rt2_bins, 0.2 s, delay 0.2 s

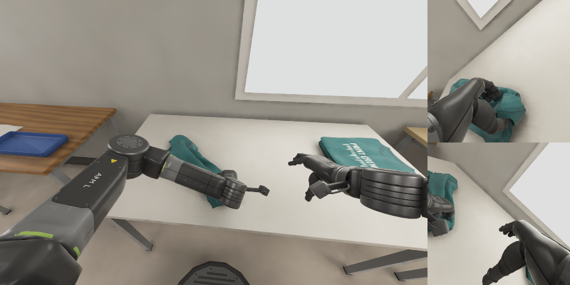R 373 -246 1019, 18 4 -98, 97 17 18, 96, tips 15 -12 123, 21 106 124, 4 106 125, -13 107 122, -28 104 102. L 422 -34 851, 9 1 -100, -99 -6 -9, 50, tips 15 -14 124, 21 -79 125, 4 -79 125, -13 -80 121, -27 -81 110. Base. Head 5 42. Camera 83 5 1429, 73 7 -68, 9 -100 0

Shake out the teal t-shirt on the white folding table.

0 128 128 128 128 128 128 0 128 128 128 128 128 128 128 128 128 128 128 128 128 128 128 129 137 155 128 128 116 122 128 128 128 128 128 128 128 128 128 128 128 128 128 128 128 128 128 128 128 128
